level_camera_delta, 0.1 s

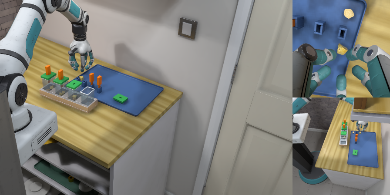R -263 813 1438, 0 100 0, -33 0 94, 38, tips 0 -26 146, 25 -8 147, 16 22 147, -16 22 147, -25 -8 147. Base. Camera 894, 4 56 83, 100 -8 0

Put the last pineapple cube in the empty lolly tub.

R500504500500500500499t500500500i499500500m500500500r500500500l500500500 B500500500
